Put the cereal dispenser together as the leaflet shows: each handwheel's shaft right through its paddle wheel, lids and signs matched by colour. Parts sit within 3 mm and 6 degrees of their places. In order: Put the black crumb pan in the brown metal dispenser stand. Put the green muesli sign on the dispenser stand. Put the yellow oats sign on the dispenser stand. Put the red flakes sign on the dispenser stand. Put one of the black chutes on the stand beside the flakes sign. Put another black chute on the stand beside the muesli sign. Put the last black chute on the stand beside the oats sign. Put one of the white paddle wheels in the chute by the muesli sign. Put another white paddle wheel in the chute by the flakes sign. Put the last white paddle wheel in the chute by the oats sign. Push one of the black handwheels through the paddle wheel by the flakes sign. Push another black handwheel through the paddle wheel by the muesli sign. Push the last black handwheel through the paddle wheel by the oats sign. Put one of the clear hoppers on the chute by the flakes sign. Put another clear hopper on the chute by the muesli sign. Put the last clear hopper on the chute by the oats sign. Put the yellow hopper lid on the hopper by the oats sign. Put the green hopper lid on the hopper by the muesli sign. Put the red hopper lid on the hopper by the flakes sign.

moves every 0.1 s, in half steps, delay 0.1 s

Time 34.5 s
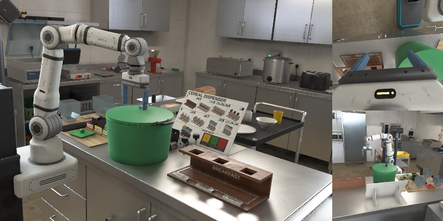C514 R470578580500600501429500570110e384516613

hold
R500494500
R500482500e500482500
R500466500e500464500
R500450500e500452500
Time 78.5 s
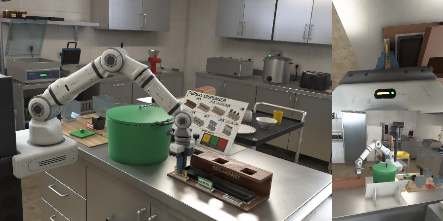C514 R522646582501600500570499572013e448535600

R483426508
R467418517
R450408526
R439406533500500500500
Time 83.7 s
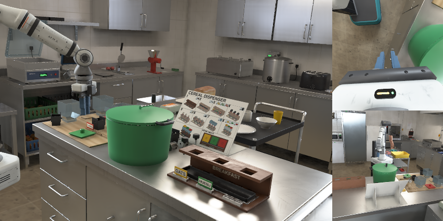C514 R422592587503600500542499591018e340494561

B498488380
R500500498 B499486379
B497487382
R500500500 B495488384
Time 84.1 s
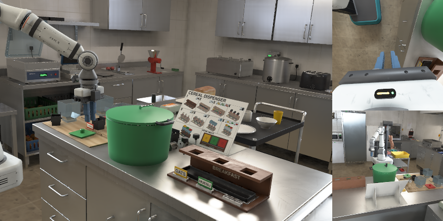C514 R431593562502600499563499578018e344494556

B497484389
B501481403
B497487420
R488496505 B497487422
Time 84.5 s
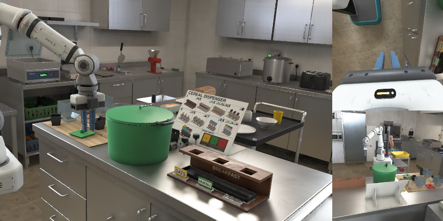C514 R432593536502600499579500561018e347494550

B500483434
B500482444
B499485457
R489492507 B499484467
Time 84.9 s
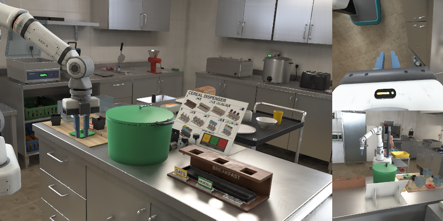C514 R429592523502600498586499550018e347494547

B501483478
B506483486
R500502504 B514483493
B524484506
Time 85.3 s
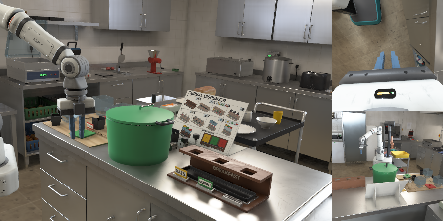C514 R428592518502600498589499546018e349494546

B533485523
R506502501 B541487534
B547488543
B552490551
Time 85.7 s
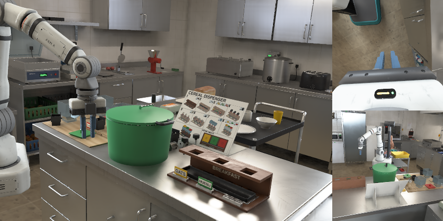C514 R441592524502600498589499546018e361494552

R502500502 B555491557
B558493561
B559494563
B558496564
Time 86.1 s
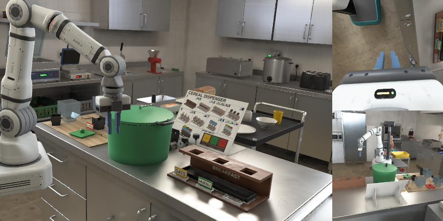C514 R461592539502600498586499551018e380494563

B554497564
R498500500500498500500 B549498561
B543499555
R498500500500500500500 B537500549
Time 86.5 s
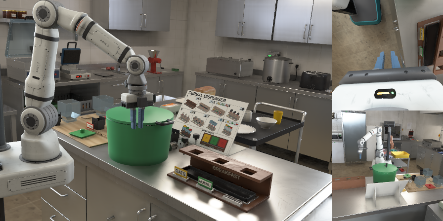C514 R477592555502600498582499557018e392494572

B529501543
B519502535
R498498496
hold
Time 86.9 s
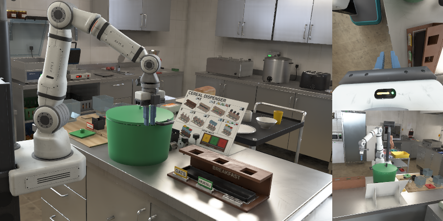C514 R487592568502600498578499562018e403494580

R498498496
hold
hold
hold
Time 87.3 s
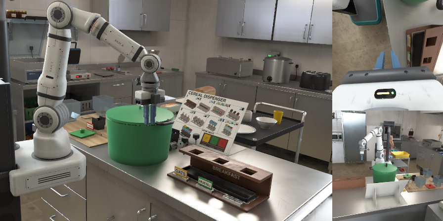C514 R487592568502600498578499563018e402494580

hold
hold
hold
R486500525 B500500500
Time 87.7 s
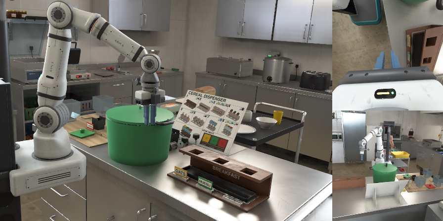C514 R487592568502600498578499563018e402494580

R468500551
R451500580500498500500
R444500593
R440502599502498500500
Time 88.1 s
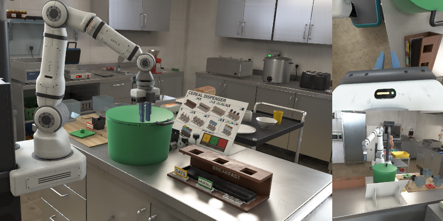C514 R479592582502600498577499564018e394493582

R438502602
R436502602
R438502602
R438502602502498500500
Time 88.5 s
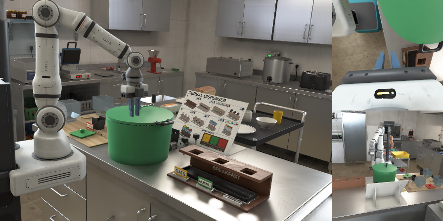C514 R467592602503600498577499564018e385493581

R440500601
R440500599502498502500
R446502593
R456502576
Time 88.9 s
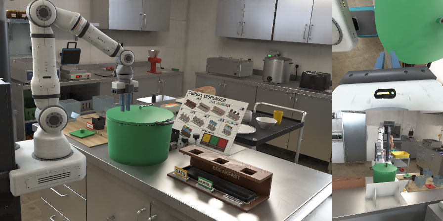C514 R455593621503600498576499565018e383493579

R463500561
R465500561
R460502570
R451506584502498502500
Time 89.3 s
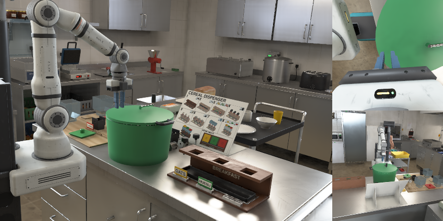C514 R447593634502600499576499565018e385493579

R444510595
R440514601
R441516603
R443522603502498502500
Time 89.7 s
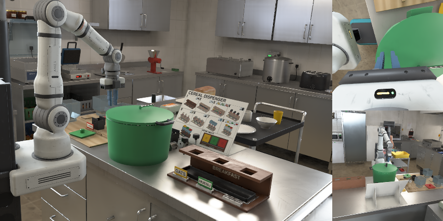C514 R436595653502600499576499565018e390493586

R444524601
R450528593502498502500
R457528582
R465524563502498502500
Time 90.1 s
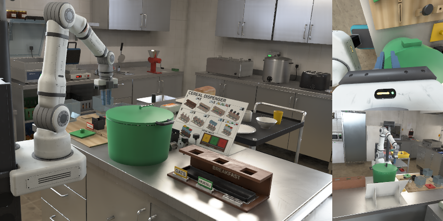C514 R426601671502600499575500566018e395495599

R472522551
R469526557
R462534575500498500500
R454542590
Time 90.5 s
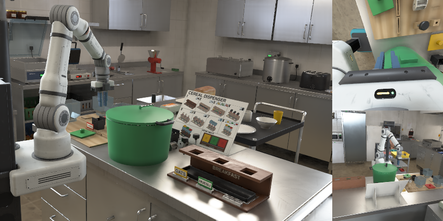C514 R421605681501600499574500567018e396496606

R450544595500498500500
R448544595502498502500
R448546595502496502500
R450548597
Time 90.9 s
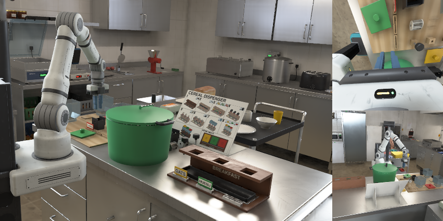C514 R410615703501600499573500569018e396505628

R450548597
R450546597502498502500
R452544592
R457542582
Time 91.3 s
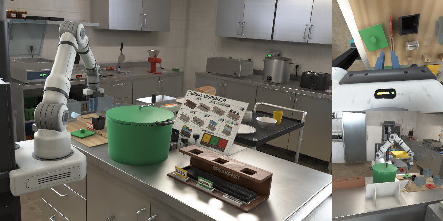C514 R400624722500600499572501570018e393515645

R466538567
R478530544
R488524525502498500500
R495516510
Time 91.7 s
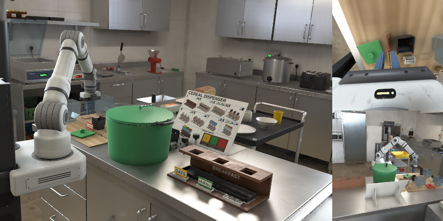C514 R395630731500600499572501570018e391522653

R498510504
R500504500
hold
hold
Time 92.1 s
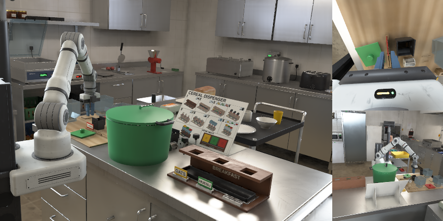C514 R394632732500600500571500570018e391524654

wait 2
R500524500498500502500
R500550498
R500564498
R500560498
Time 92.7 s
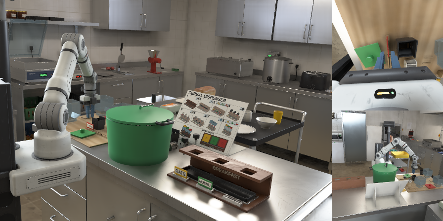C514 R394638732499600499571501570018e391528658

R500548498
R500540498
R500522500
hold
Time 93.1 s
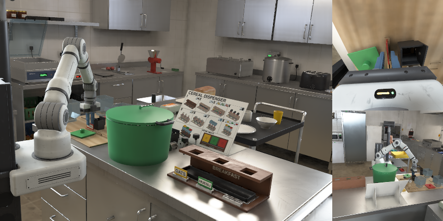C514 R394647732499600499571501570018e391531661

hold
R500500500500502500482
hold
R500500500500500500500
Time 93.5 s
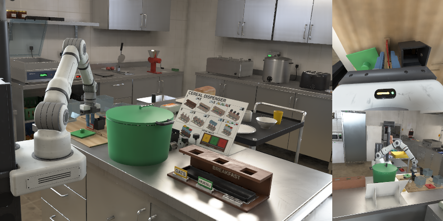C514 R394648732499600499572501570009e391532661

hold
hold
hold
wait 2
R498478500
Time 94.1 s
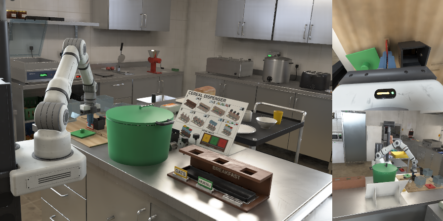C514 R395648732500600499571501570003e391531661

R500458498
R505446486
R513446469
R527436445
